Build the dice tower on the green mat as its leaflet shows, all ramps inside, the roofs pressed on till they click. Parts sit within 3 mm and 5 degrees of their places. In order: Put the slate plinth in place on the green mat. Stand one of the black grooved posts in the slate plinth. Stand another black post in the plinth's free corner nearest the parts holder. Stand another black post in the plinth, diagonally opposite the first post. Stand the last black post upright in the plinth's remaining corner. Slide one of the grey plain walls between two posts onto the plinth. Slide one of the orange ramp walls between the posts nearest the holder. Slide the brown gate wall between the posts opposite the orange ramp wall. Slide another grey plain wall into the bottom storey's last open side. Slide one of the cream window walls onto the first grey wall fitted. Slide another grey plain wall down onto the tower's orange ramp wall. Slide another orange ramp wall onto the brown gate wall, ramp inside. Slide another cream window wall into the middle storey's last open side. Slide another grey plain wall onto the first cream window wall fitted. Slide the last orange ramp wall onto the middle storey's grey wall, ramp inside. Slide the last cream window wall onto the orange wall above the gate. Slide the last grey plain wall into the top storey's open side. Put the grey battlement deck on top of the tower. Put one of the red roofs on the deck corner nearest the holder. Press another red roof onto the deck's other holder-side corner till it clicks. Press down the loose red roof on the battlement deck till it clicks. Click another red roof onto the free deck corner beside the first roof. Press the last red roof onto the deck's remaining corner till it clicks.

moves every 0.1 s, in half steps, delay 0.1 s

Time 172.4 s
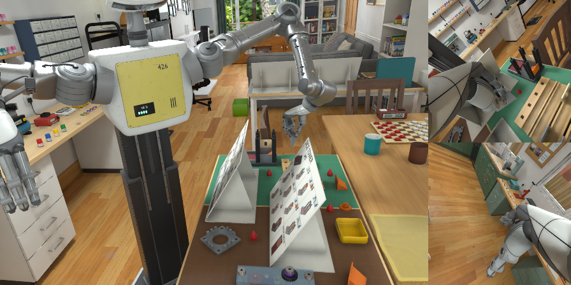C524 R406568371500600500558500418104t509490633i525612635m506613635r489613631e314514430 L573628551497600505581505442000t517459634i525443635m506443635r489454560e570518587

Lt499489496
Lt499489496m500504498
Lt499489496
Lt499489496
Lt499489496
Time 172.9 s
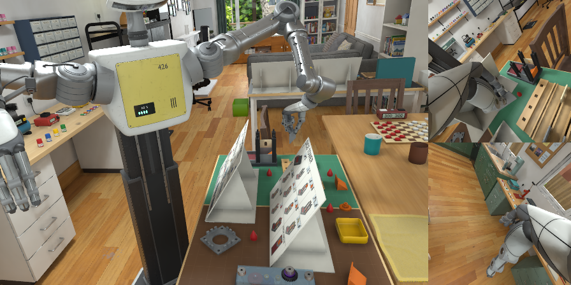C524 R406568371500600500558500418104t509490633i525612635m506613635r489613631e314514430 L573627551497600505580506440000t517459634i525443635m507443635r489454560e570518587

L496498502t499489496
Lt499489496
Lt499489496
Lt499489496
Lt499489496
Lt499489496
Lt498489496 B501500503
Lt498489496 B502502514
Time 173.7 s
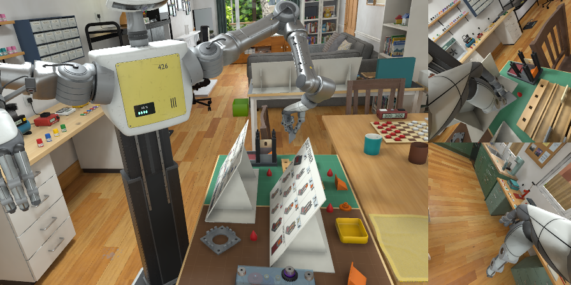C524 R406568371500600500558500418104t509490633i525612635m506613635r489613631e314514430 L572627552497600505580506440000t517459634i525443635m507443635r489454560e570518588

Lt498489496 B505504530
Lt498489496 B508505545
Lt498489496 B509507557
Lt498489496 B510508565
Lt498489496 B511509569
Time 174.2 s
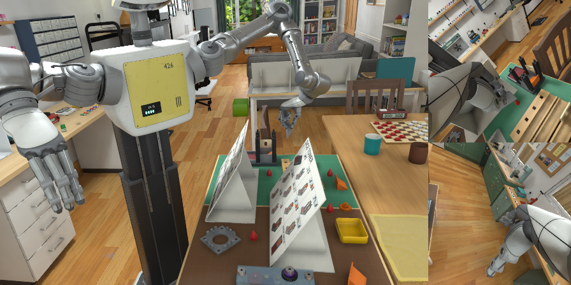C524 R435569367500600500570500428104t509490633i525612635m506613635r489613631e338514409 L571627571496600505588506453000t517459634i525443635m507443635r489454560e562518610

Lt498489496 B512509570
Lt498489496 B511508567
Lt498489496 B509507559
Lt498489496 B507506548
Lt498489496 B506504534
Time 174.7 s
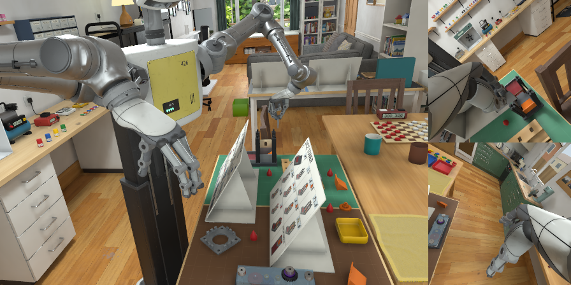C524 R481568372499600500585501447104t509490633i525612635m506613635r489613631e375514390 L564627602495600504597506476000t517459634i525443635m507443635r489454560e546518636

Lt498489496 B503502518
Lt498489496
Lt498489496
Lt497489496
Lt497489496
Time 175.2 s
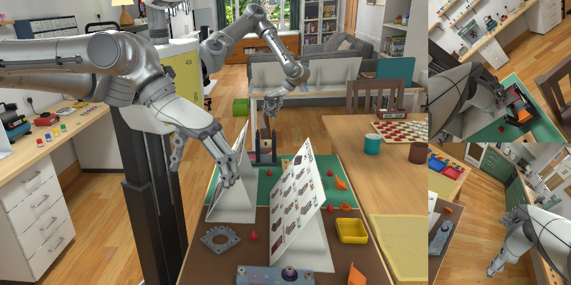C524 R489568374500600500587500451104t509490633i525612635m506613635r489613631e380514388 L561627608495600503598506480000t517459634i525443635m507443635r489454560e544518640

Lt497489496
Lt497489496
Lt497489496
Lt497489496
Lt497489496
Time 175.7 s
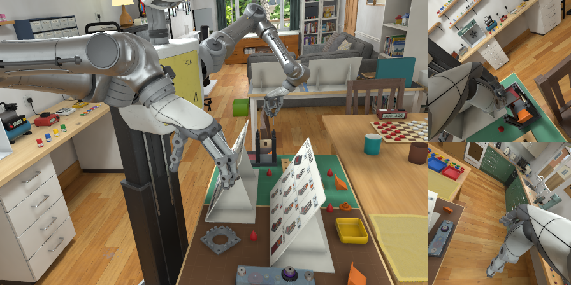C524 R489568374500600500587500451104t509490633i525612635m506613635r489613631e380514388 L562627608495600503598506480000t517459634i525443635m507443635r489454560e544518640

Lt497489496
L501512498t497489496
L503534495t497489496
L504544493t497489496
L502540497t497489496
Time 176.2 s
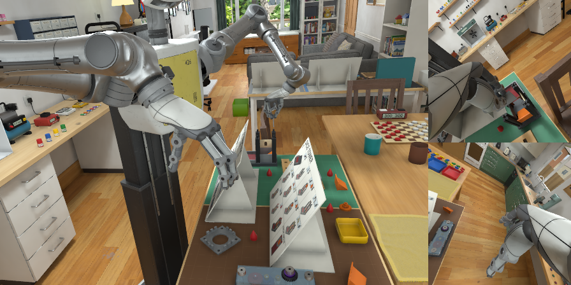C524 R489568374500600500587500451104t509490633i525612635m506613635r489613631e380514388 L562632607495600504598506480000t517459634i525443635m507443635r489454560e548521638

L499524502t497489496
L496508502t497489496
Lt497489496
Lt496489496
Lt496489496
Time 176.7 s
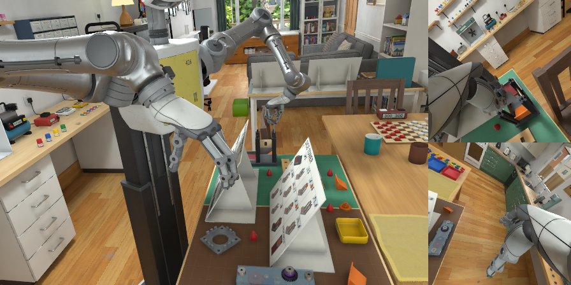C524 R489568374500600500587500451104t509490633i525612635m506613635r489613631e380514388 L562636607495600503598506480000t517459634i525443635m507443635r489454560e550523637

Lt496489496
L499502502499500502500t496489496
L498502503498500503500t496489496
L497504505t496489496
L496508502499500502500t496489496
